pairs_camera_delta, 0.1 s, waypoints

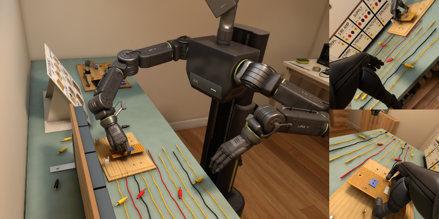R -145 156 1027, 19 79 58, 47 44 -76, 30, tips 14 11 92, 13 69 92, 5 38 53, -9 36 47, -19 35 42. L 198 178 876, -7 87 48, 97 -5 24, 81, tips 13 10 103, 18 -89 104, 3 -90 105, -11 -90 102, -24 -88 86. Base. Camera 679, 8 -87 -48

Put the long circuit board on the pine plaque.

R: position x=+0 y=+5 z=+2 grip=-15 thumb thumb_x=+0 thumb_y=+7 thumb_z=-1 index index_x=+1 index_y=-9 index_z=-2 middle middle_x=+0 middle_y=-1 middle_z=+1 ring ring_x=+1 ring_y=-1 ring_z=+1 little little_x=+0 little_y=+0 little_z=+0 | L: position x=+0 y=+0 z=+0 rotation rx=+0.1 ry=-0.1 rz=-0.3 | base forward=+0 left=+0 turn_left=+0.0
